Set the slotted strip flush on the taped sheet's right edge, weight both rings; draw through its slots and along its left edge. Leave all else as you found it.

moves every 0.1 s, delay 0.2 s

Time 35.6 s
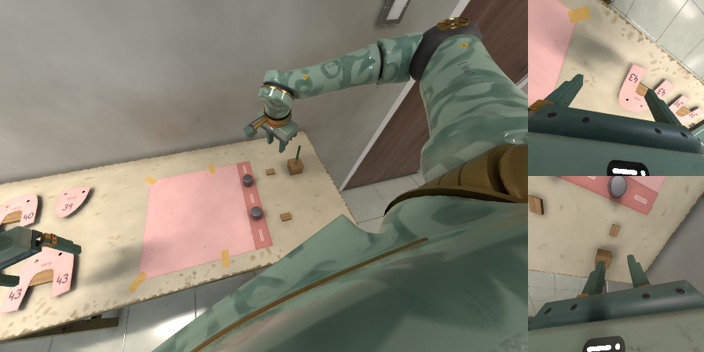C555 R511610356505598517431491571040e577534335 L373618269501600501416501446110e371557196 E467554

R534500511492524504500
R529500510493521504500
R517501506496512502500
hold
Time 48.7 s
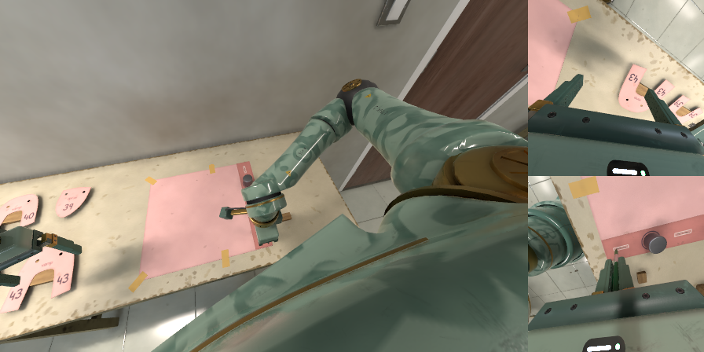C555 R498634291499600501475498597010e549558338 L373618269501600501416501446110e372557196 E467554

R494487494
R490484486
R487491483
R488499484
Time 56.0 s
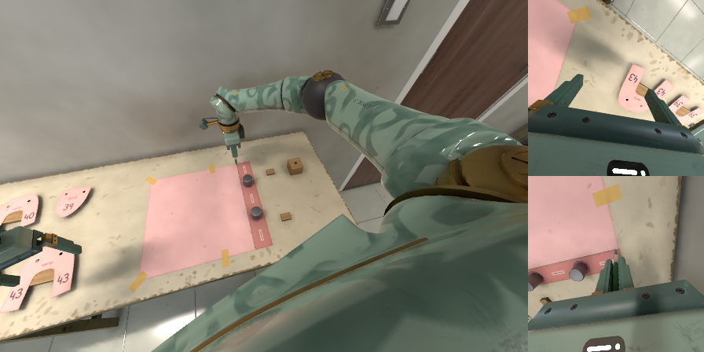C555 R470634369499600499476501597010e530554337 L373618269501600501416501446110e371557197 E467554

R500503502
hold
R500502501
R501498500
R502493499
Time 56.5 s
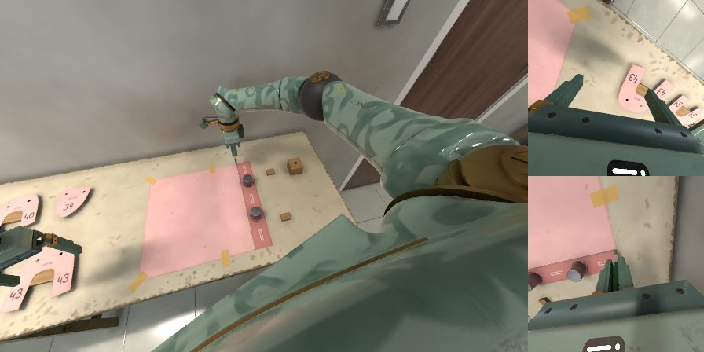C555 R469634370500600499476501597010e529554337 L373618269501600501416501446110e371557196 E467554

R508483498
R516476497
R527474496
R537475495
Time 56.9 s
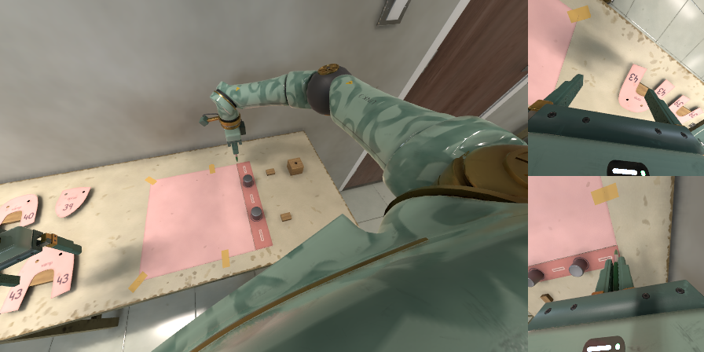C555 R472629369500600500476500597010e532551338 L373618269501600501416501446110e372557196 E467554

R544481494
R547488493
R548494493
R549498493
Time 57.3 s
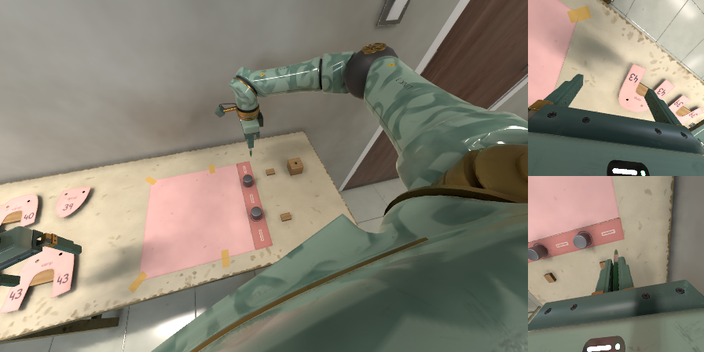C555 R486621367499600501476499597010e551543340 L373618269501600501416501446110e372557196 E467554

R550500493
R549501493
R548501494
R546501494
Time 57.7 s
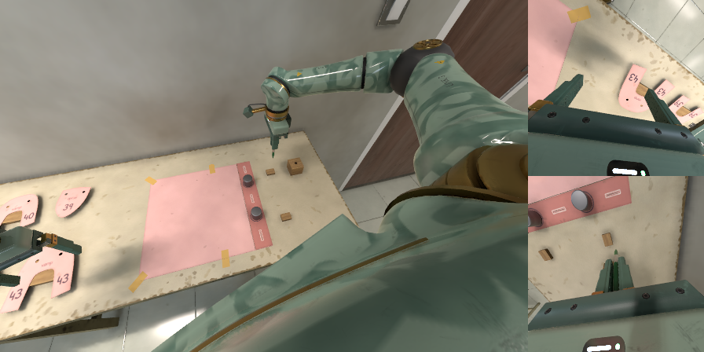C555 R507619364499600500476500597010e572541337 L373618269501600501416501446110e371557196 E467554

R537501494
R527500496
R514500498
R504500499
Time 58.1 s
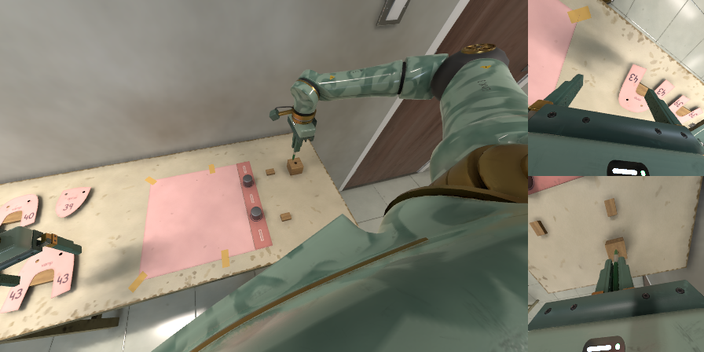C555 R528620362499600500476500597010e588540330 L373618269501600501416501446110e371557196 E467554

hold
hold
R500506502501500499500
R500513503
R499516502501500499500
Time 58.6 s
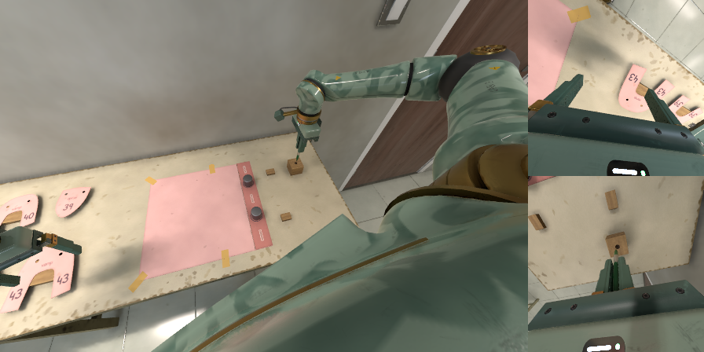C555 R530620361500600500476500597010e591540328 L373618269501600501416501446110e371557196 E467554

R500515500
R500514500
R500515500
R500517500
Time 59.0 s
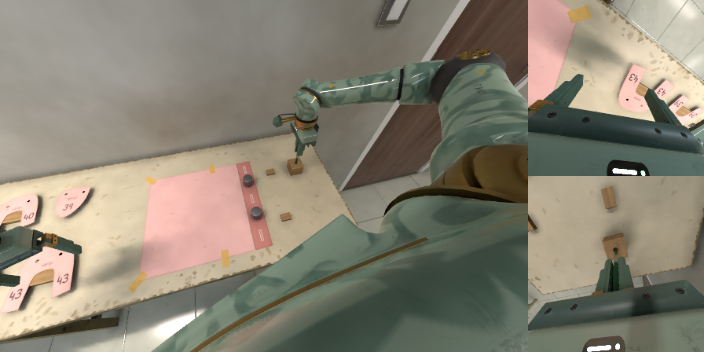C555 R530626362501600501476500597010e588542330 L373618269501600501416501446110e372557196 E467554

R501516500500500500520
R501509500
R500502499
hold
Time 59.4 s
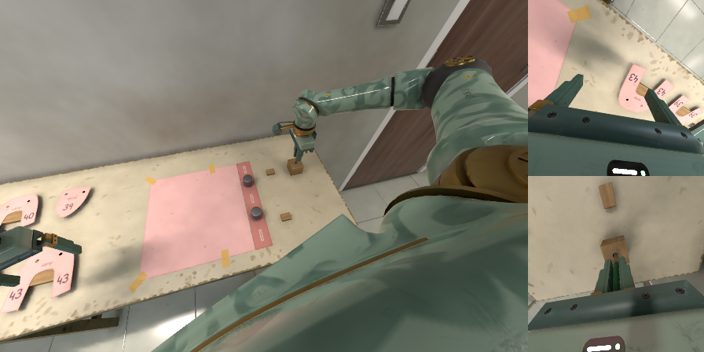C555 R530632362501600501476500597012e586545330 L373618269501600501416501446110e371557196 E467554

hold
hold
R500486500500500500540
R500471500500500500540
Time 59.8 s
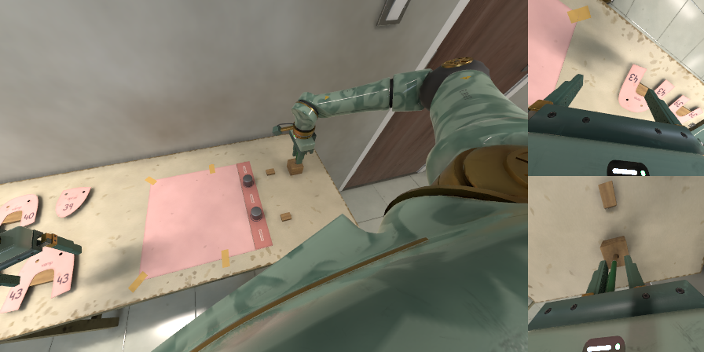C555 R530634362501600501475500597030e586546331 L373618269501600501416501446110e371557196 E467554

R500461499500500500540
R501456498500500500512e509481496
R502457491e511482494
R503461482
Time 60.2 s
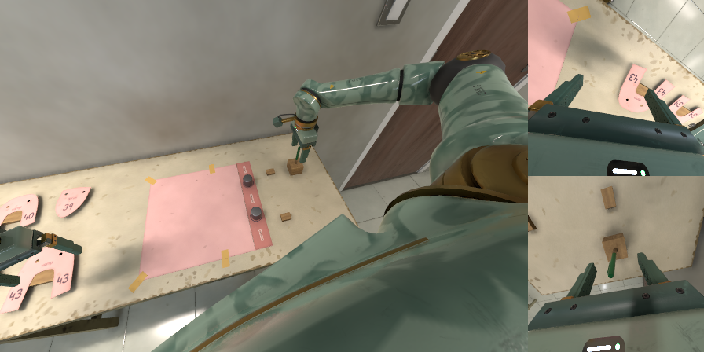C555 R530623362501600501475499597077e589542329 L373618269501600501416501446110e371557196 E467554

R506472470
R508482462
R508488463
R506492471
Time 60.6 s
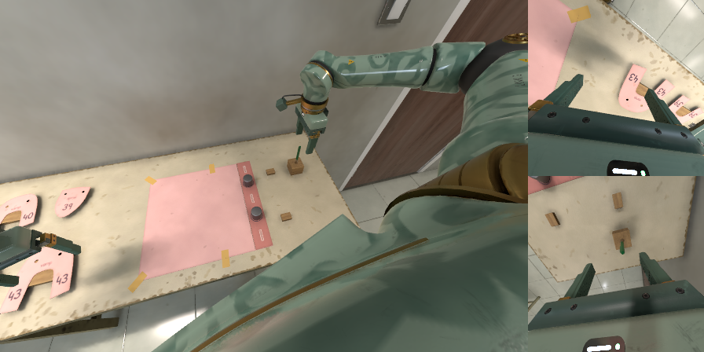C555 R531606354501600501475499597080e596536325 L373618269501600501416501446110e371557196 E467554

R503496484
hold
hold
hold
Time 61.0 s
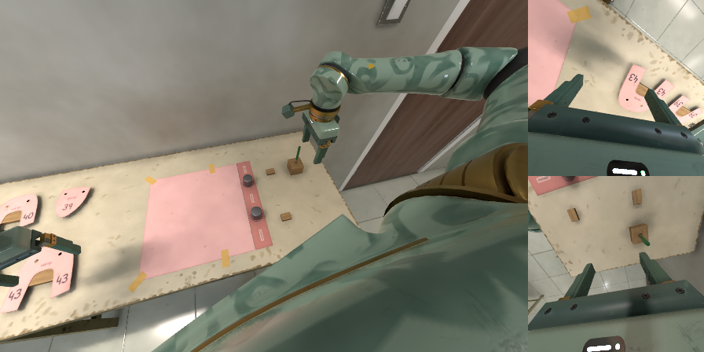C555 R534602342501600501475499597080e602536320 L373618269501600501416501446110e371557196 E467554

hold
hold
hold
hold
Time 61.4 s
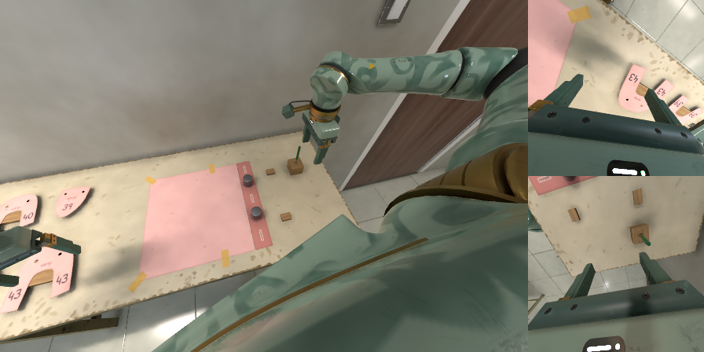C555 R534602342501600501475500597080e602536320 L373618269501600501416501446110e371557196 E467554

hold
hold
hold
hold
